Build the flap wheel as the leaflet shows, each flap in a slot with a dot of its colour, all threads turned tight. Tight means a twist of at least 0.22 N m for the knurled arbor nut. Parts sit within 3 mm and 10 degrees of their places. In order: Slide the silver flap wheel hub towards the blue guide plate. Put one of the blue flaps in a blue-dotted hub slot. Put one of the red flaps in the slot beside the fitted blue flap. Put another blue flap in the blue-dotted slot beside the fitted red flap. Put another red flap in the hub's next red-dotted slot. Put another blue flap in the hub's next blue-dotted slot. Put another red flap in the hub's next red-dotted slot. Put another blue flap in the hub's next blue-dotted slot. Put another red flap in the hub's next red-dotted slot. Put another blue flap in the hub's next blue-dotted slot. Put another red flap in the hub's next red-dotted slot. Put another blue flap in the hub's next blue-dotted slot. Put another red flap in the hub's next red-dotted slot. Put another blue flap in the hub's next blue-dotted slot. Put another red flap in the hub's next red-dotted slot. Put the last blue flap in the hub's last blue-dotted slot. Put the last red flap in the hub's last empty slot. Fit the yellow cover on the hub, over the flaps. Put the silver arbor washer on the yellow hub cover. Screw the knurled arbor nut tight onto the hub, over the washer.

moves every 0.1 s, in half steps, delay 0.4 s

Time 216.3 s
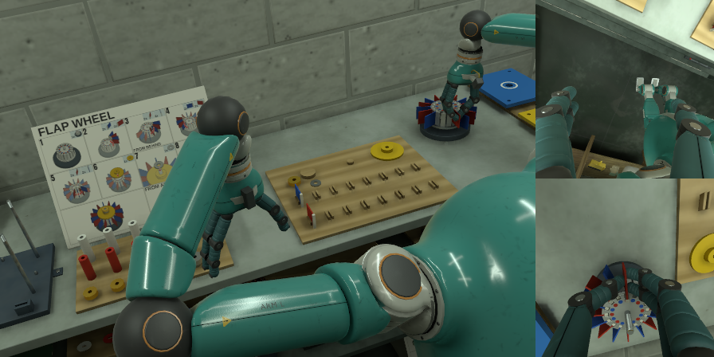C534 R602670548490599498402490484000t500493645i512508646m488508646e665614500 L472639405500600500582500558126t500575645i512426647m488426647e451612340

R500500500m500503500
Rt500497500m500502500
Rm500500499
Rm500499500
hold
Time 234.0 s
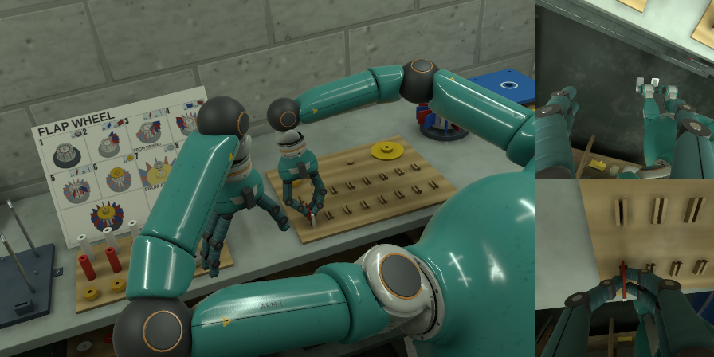C534 R499679474515598486595490531000t500491645i512507646m488506646e564619498 L472639405500600500582500558126t500575645i512426647m488426647e451612340

R529442524500480500500
R555452545500460500500
R582466567502442498500e570478540
R600482580502432498500e585488549
R605494584500426500500e595500552
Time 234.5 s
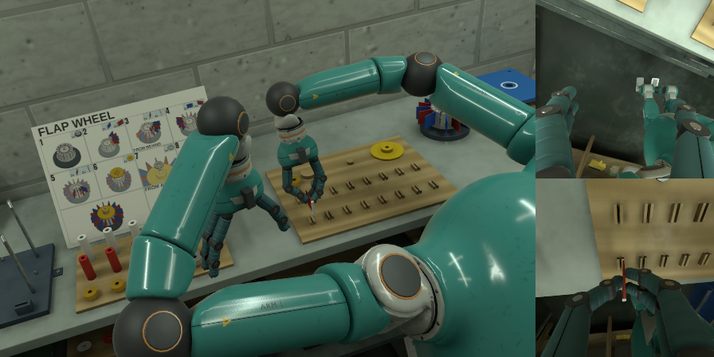C534 R500669475515598487594490534000t500491645i512507646m488506646e565614498 L472639405500600500582500558126t500575645i512426647m488426647e451612340

R607500586500424500500e602496544
R607500586502424498500e606488532
R607498586502424498500e613496527
R607500586500424498500e617504521
R609500588500426498500
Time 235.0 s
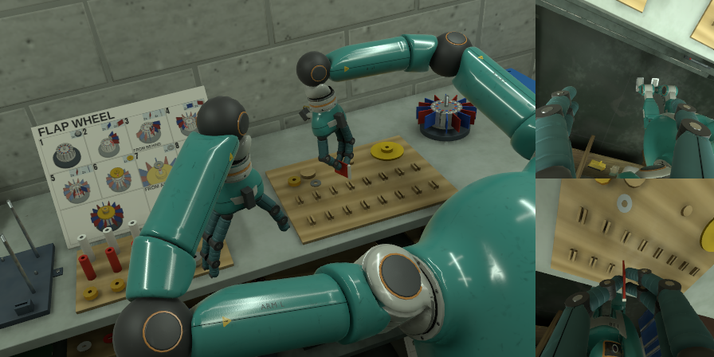C534 R522661493519598496563491577000t500491645i512507646m488506646e585610509 L472639405500600500582500558126t500575645i512426647m488426647e451612340

R609500588500424498500
R609500586500424498500
R609500586502424500500
R609500586502424500500
R605498584502426498500e602506464
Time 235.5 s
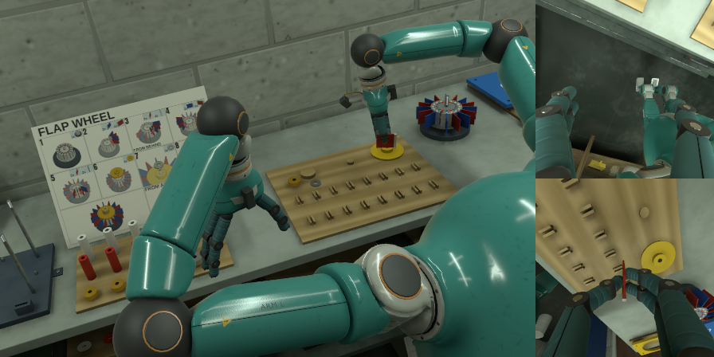C534 R551661517517598510498490600000t500491645i512507646m488506646e616610516 L472639405500600500582500558126t500575645i512426647m488426647e451612340

R590498571502438498500e578506466
R569500556500452498500
R540502534500470498500
R515502515500486498500
R504504502
